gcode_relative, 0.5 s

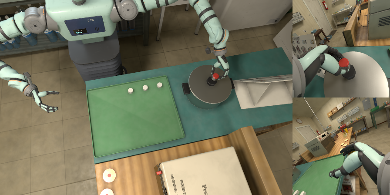R 460 -195 186, 12 95 -27, 99 -12 -1, 66, tips 13 0 104, 18 78 106, 3 79 105. L 483 619 202, 26 -31 -91, -76 -65 0, 26, tips 12 -20 104, 17 -59 105, 3 -57 105. Base. Camera 896 135 1085, -38 11 -92, 20 98 3

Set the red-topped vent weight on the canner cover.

T1 G91 G1 X0.0 Y0.0 Z0.0 A0.0 B0.0 C0.0 S66.0
T2 G91 G1 X-1.1 Y-1.0 Z-7.1 A-0.6 B0.5 C0.3 S10.9
T2 M100 (thumb) 0.0 1.5 0.2
T2 M100 (index) 0.3 -1.0 0.8
